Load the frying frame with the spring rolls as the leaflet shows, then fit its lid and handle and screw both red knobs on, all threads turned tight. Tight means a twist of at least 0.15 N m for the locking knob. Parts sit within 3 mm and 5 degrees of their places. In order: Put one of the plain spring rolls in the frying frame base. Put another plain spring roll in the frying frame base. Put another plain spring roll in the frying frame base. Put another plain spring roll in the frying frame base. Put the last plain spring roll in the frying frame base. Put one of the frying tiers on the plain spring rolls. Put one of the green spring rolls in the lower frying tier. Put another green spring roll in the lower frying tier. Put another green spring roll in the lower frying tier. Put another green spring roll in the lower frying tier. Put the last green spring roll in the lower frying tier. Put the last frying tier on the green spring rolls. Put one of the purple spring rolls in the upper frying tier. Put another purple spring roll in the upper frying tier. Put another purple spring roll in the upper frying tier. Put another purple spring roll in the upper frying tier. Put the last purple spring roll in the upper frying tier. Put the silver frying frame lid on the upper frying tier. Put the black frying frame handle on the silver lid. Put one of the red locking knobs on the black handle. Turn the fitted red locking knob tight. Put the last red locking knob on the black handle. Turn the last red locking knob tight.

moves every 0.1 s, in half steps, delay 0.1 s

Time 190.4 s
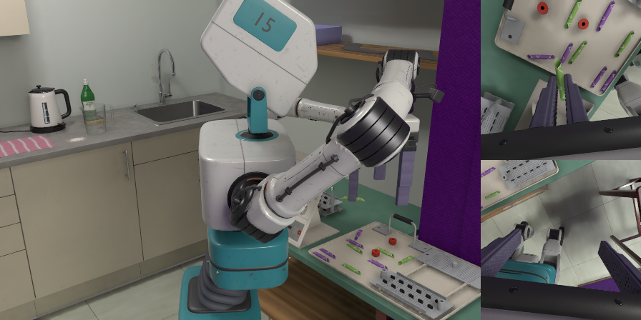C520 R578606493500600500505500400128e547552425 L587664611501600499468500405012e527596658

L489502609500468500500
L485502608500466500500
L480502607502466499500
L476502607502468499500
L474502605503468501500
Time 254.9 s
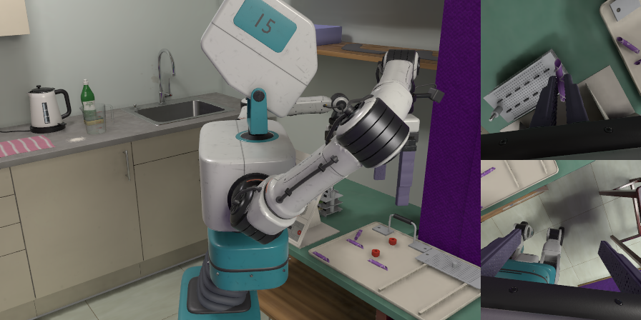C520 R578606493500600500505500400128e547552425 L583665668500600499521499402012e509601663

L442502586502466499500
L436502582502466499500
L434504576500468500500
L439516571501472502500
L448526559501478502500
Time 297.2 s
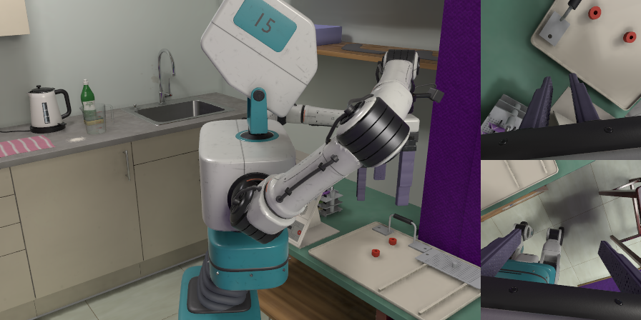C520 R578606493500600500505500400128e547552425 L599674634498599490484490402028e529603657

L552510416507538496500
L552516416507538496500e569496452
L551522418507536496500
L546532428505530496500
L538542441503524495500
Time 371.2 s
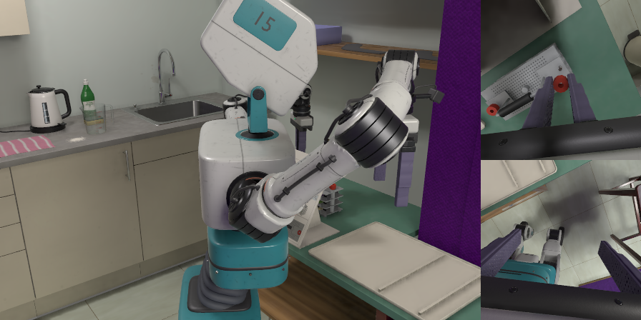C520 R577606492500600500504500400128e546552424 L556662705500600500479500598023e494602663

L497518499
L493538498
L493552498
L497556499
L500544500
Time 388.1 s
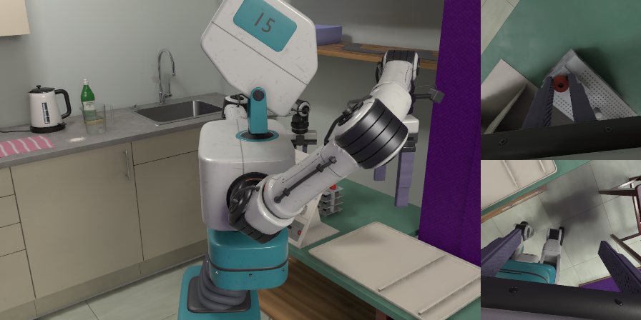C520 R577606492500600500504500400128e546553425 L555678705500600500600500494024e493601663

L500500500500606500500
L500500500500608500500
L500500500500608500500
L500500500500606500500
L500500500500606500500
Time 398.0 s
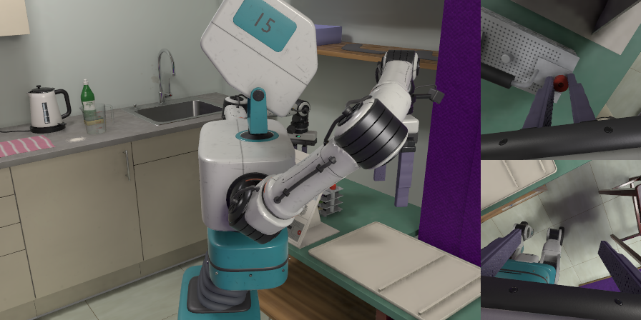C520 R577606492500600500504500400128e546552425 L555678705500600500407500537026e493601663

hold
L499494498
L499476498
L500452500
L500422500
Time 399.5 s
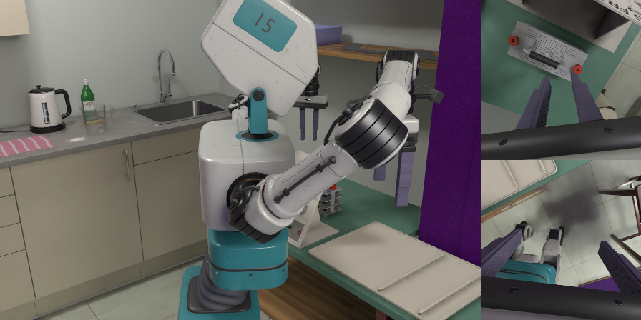C520 R577606492500600500504500400128e546552425 L562639694500600500407500537034e500602663

L512494486
L510494486
L510496484
L510496484
L510494486e506494498
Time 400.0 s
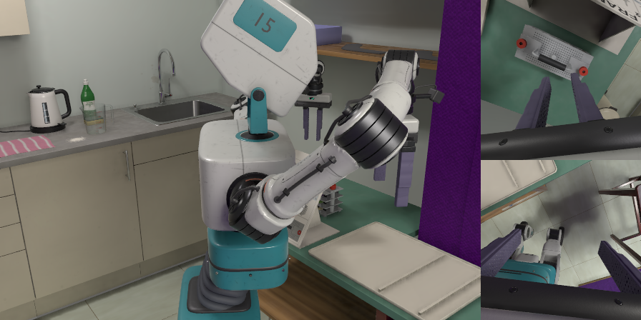C520 R577606492500600500504500400128e546552425 L565638690500600500407500537034e502602663

L511492488e508496498
L515492480e510500499
Re498500501 L527486460e512480498
L538480443e520472496
L541476440e523470494
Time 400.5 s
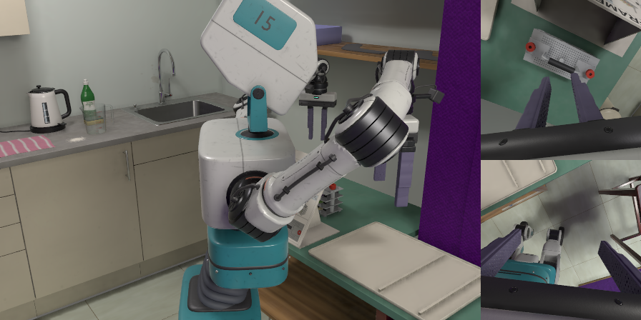C520 R577606492500600500504500400128e546552424 L568636686500600500407500537034e505601663

L537474446e522470495
L523478461
L509486482
L501498497
hold
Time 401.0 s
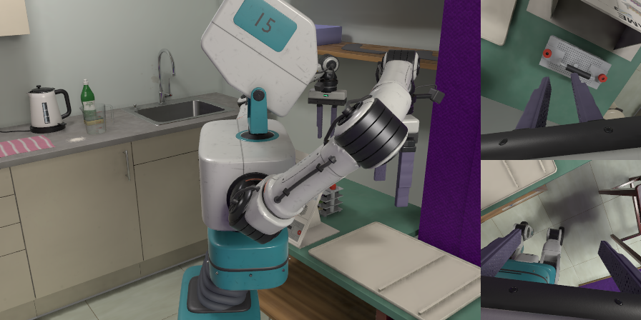C520 R577606492500600500504500400128e546552425 L575632676500600500407500537034e508597662

hold
hold
hold
hold
hold
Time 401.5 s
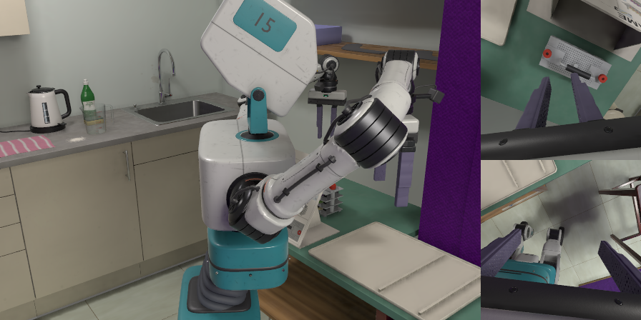C520 R577606492500600500504500400128e546552425 L575633676500600500407500537034e508597662

hold
hold
hold
hold
hold
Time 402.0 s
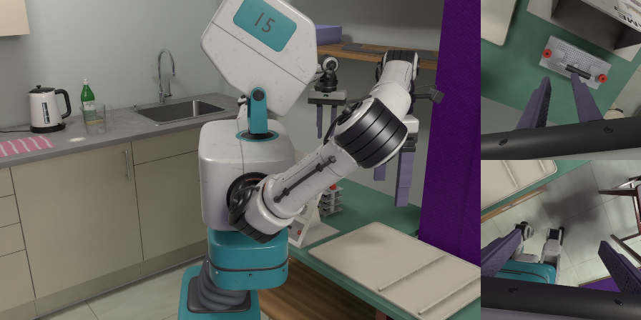C520 R577606492500600500504500400128e546552425 L575633676500600500407500537034e508597662

done
